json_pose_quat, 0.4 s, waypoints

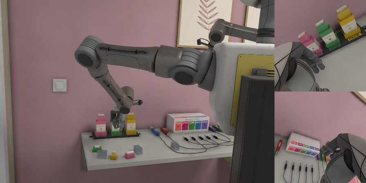R 610 93 456, 0 0 -100, 100 0 0, 104, tips 9 -10 133, 25 112 135, 7 113 135, -11 113 131. L 514 558 130, 1 0 -100, -80 -60 -1, 44, tips 14 -21 134, 26 -80 136, 7 -81 135, -11 -43 71. Camera -765 304 563, 98 12 -17, 13 -99 5
{"right": {"position": [0.610, 0.093, 0.456], "rotation": [0.000, -0.707, -0.707, 0.002], "gripper": 0.104, "thumb": [0.009, -0.010, 0.133], "index": [0.025, 0.112, 0.135], "middle": [0.007, 0.113, 0.135], "ring": [-0.011, 0.113, 0.131]}, "left": {"position": [0.514, 0.558, 0.130], "rotation": [0.003, -0.894, 0.448, -0.002], "gripper": 0.044, "thumb": [0.014, -0.021, 0.134], "index": [0.026, -0.080, 0.136], "middle": [0.007, -0.081, 0.135], "ring": [-0.011, -0.043, 0.071]}}

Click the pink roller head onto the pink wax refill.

{"right": {"position": [0.611, 0.093, 0.456], "rotation": [0.000, -0.707, -0.707, 0.001]}, "left": {"position": [0.429, 0.484, 0.073], "rotation": [-0.002, -0.906, 0.423, 0.005]}}
